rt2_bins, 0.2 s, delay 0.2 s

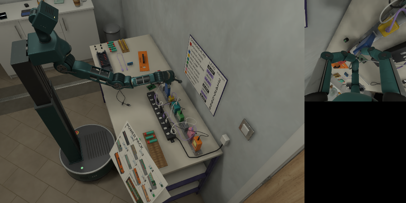R 729 -113 147, 24 38 -89, -93 -18 -32, 14, tips 0 -9 136, 23 13 152, -8 5 136. Base. Camera 221 -1145 1298, 22 60 -77, 94 -34 1

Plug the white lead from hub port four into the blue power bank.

0 130 127 127 127 132 123 255 128 128 128 128 128 128 128 128 128 128 128 128
